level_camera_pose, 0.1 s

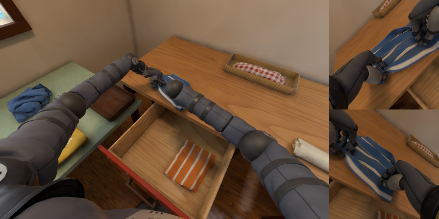R 70 549 493, -8 99 11, 57 -4 82, 0, tips 15 42 126, 21 52 126, 4 49 125, -12 47 121, -27 49 109. L -39 550 595, 11 99 -6, -80 5 -59, 0, tips 17 -42 122, 21 -58 125, 5 -56 124, -13 -55 122, -27 -55 109. Base. Head 15 52. Camera 1408, 0 79 62, 100 0 0
R517637373492599511557496582000t500500500i500500500m500500500r500500500l500500500 L490638399511599494420505441000t500500500i500500500m500500500r500500500l500500500 B500500500 E500500

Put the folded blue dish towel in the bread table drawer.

R518639373492599510557496582001t502526490i498488495m501496497 L490639399511599493420505441000t501480491i499516494m500505498r500503500l500501500
